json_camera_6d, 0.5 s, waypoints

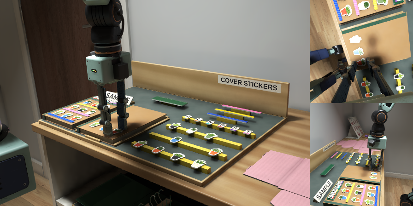R -102 55 920, 5 94 33, 66 -28 69, 38. Camera 400, -6 -94 -33
{"arm": {"position": [-0.102, 0.055, 0.920], "rotation": [-0.747, -0.182, 0.639, 0.663, -0.279, 0.695], "gripper": 0.038}}

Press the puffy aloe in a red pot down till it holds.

{"arm": {"position": [-0.102, 0.049, 0.918], "rotation": [-0.747, -0.181, 0.639, 0.663, -0.280, 0.695], "gripper": 0.038}}
